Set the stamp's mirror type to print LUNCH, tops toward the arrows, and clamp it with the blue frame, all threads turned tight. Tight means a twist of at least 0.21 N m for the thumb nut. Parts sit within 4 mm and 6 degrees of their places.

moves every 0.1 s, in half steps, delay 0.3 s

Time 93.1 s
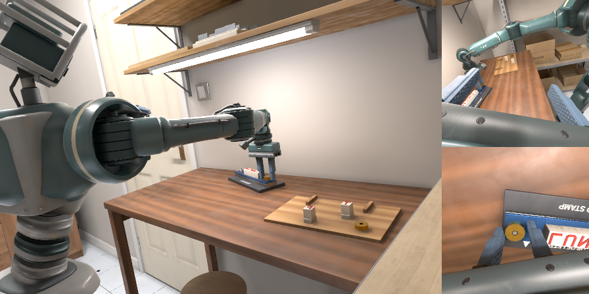C510 R529584525499600501423498564037e506523454 L420516538572519433433543440110e335553539

R500500500500502500488
hold
R500500500500500500500
hold
R500500500500508500500
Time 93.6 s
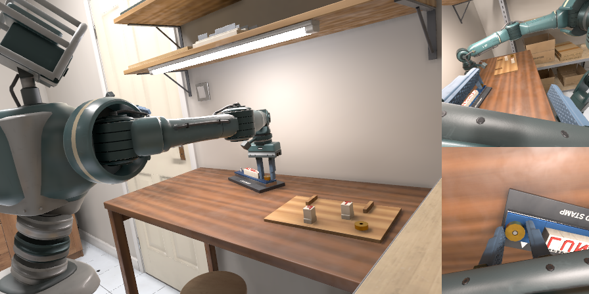C510 R529584525499600501422499563028e506523454 L420516538572519433433543440110e335553539

R500500500500546500496
R500500500500588500500
R500500500500610500500
R500500500500614500500
R500500500500614500500
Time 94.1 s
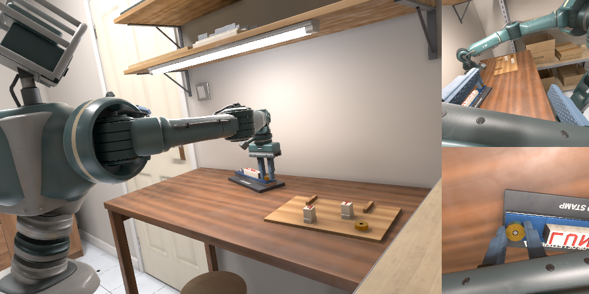C510 R529584525499600501446499584028e506523454 L420516538572519433433543440110e335553539

R500500500500614500500
R500500500500616500500
R500500500500614500500e500494502
R500500500500616500500
R500500500500616500500
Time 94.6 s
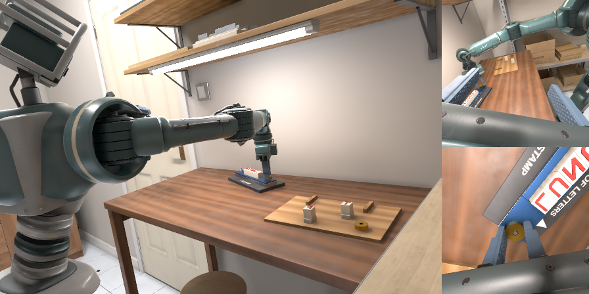C510 R529584525499600501546500589027e506523454 L420516538572519433433543440110e335553539

R500500500500614500500
R500500498500614500500
R498500498500614500500
R498500498500614500500
R498500498500616500500
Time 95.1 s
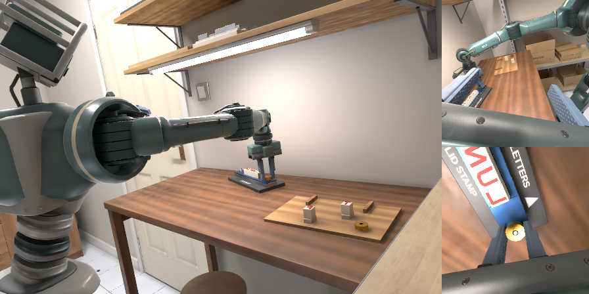C510 R530584526499600501600501505027e506523455 L420516538572519433433543440110e335553539

R498500498500614500500
R498500498500616500500
R498500500500614500500
R498500500500614500500
R498500500500614500500
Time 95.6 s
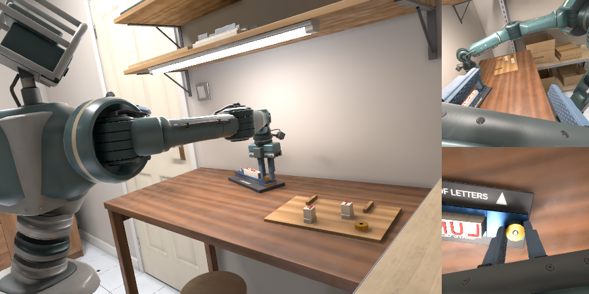C510 R530584525499600501562502422027e506523454 L420516538572519433433543440110e335553539

R498500500500614500500
R498500500500614500500
R498500500500614500500
R498500500500616500500e500494502
R498500500500614500500
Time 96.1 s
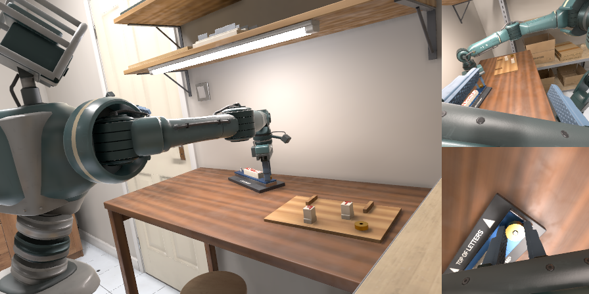C510 R530584525499600501454501411027e506523454 L420516538572519433433543440110e335553539

R498500500500608500510
R498500500500568500500
R500500500500526500500
hold
R500500500500492500500
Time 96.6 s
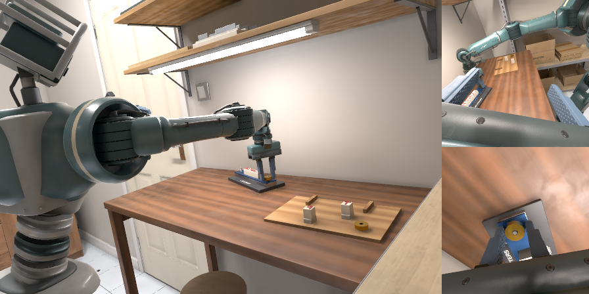C510 R529584525499600501402499482037e506522454 L420516538572519433433543440110e335553539

R500500500500454500500
R500500500500412500500
R500500500500390500500
R500500500500384500500
R500500500500386500500
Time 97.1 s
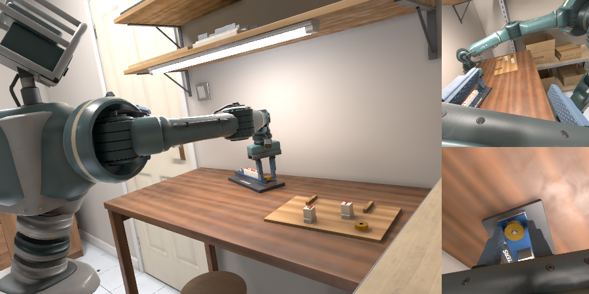C510 R529584525499600501411500454037e506523454 L420516538572519433433543440110e335553539

R500500500500386500500
R500500500500386500500
R500500500500384500500
R500500500500386500500
R502500500500384500500
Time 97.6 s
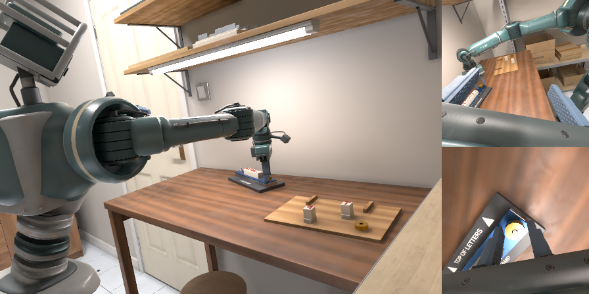C510 R529585525499600501496501400037e506523454 L420516538572519433433543440110e335553539

R502500500500386500500
R500500500500386500500
R500500500500384500500
R500500500500386500500
R500500500500386500500
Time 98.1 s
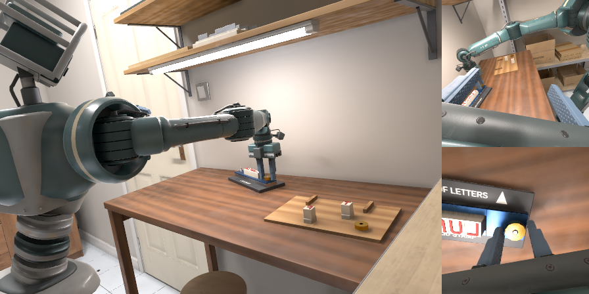C510 R529585525499600501585502447037e506523454 L420516538572519433433543440110e335553539

R500500500500384500500
R500500500500386500500
R500500500500386500500
R500500500500386500500
R500500500500386500500
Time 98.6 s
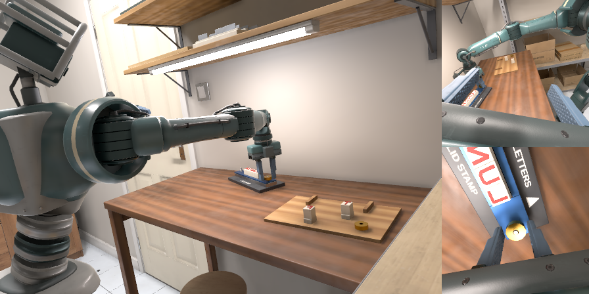C510 R529585525499600501588501547037e506523454 L420516538572519433433543440110e335553539

R500500500500386500500
R500500500500386500500
R500500500500384500500
R500500500500394500500
R500500500500434500500
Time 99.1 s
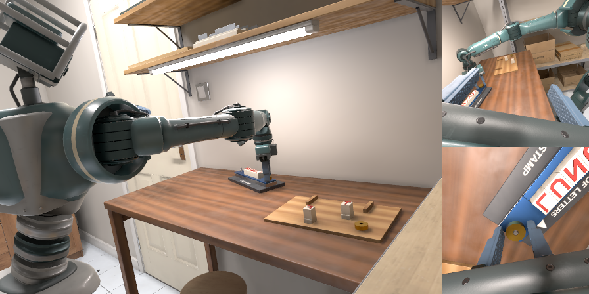C510 R529585525499600501504499600037e506523454 L420516538572519433433543440110e335553539

R500500500500474500500
hold
hold
R500500500500502500481
hold
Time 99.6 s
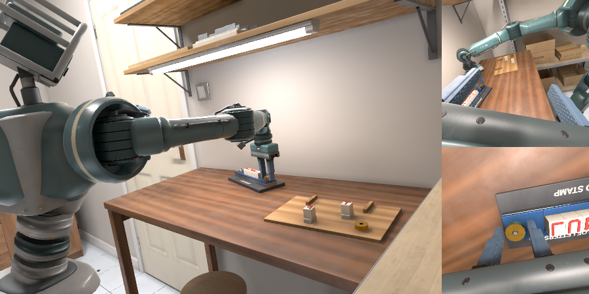C510 R529584525499600501454498589037e506523454 L420516538572519433433543440110e335553539

hold
hold
R500500500500506500500
R500500500500546500500
R500500500500588500500
